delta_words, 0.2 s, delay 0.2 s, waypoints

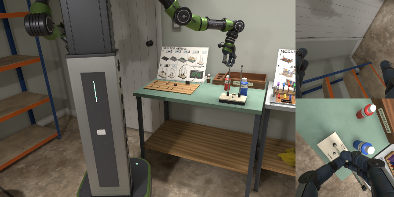R 497 384 1453, 16 96 22, 81 -26 53, 0, tips 0 -7 144, 12 1 144, -12 10 146. L -496 286 1617, 3 50 87, -2 87 -50, 126, tips 0 75 145, 12 -74 147, -12 -74 147. Base. Camera 1367, -2 37 93, 100 6 0

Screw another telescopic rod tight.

R right 5 away 2 tipaway 1 cw 61t500508496i500497499m500489496 L right 0 tipaway 0t500500500i500500500m500500500 B500500500
